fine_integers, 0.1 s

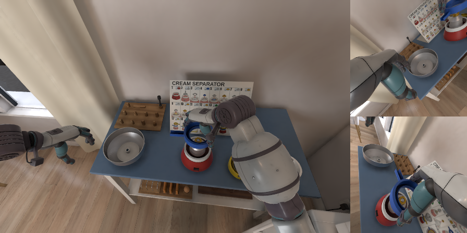R 547 -320 216, 1 1 -100, 83 56 1, 119, tips 21 -16 151, 30 130 153, 6 127 155. L 520 169 220, 0 0 -100, -87 50 0, 76, tips 21 -9 153, 34 -106 154, 9 -106 154. Base. Camera 147 -222 810, 65 -1 -76, -8 -99 -6
54705,-31988,21630,14658,27704,154,11900,2130,-1581,15079,3003,12984,15346,579,12682,15487,52028,16944,22026,-15749,27154,4,7621,2103,-943,15335,3420,-10582,15447,934,-10627,15440,0,0,0

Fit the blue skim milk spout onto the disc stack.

54630,-31975,18102,14669,27667,222,10849,2204,1142,15531,2921,11239,15796,647,11636,15571,52029,16934,22039,-15746,27150,2,7703,2109,-920,15330,3418,-10601,15448,932,-10645,15443,-1,-3,2
